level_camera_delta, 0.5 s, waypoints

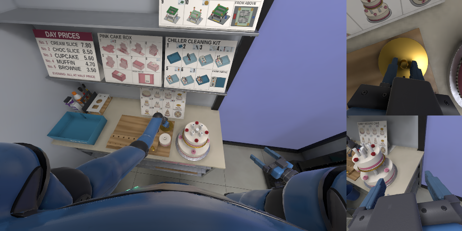R 483 649 197, -36 41 84, 92 0 40, 94. L -64 900 530, 21 94 27, 79 0 -62, 31. Base. Camera 940, 0 82 58, 100 0 0

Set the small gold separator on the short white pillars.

R499501501499499501500 L500500500500500500469 B500500500
